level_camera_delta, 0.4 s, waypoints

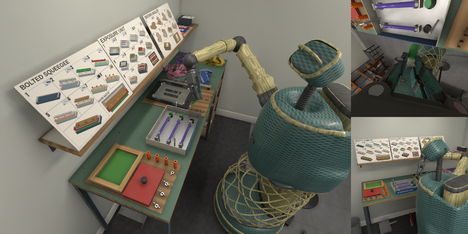R 151 720 977, 23 79 -56, 61 33 72, 20. Camera 937, 1 68 74, 100 -2 0

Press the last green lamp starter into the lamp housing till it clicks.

R490574485490529461480
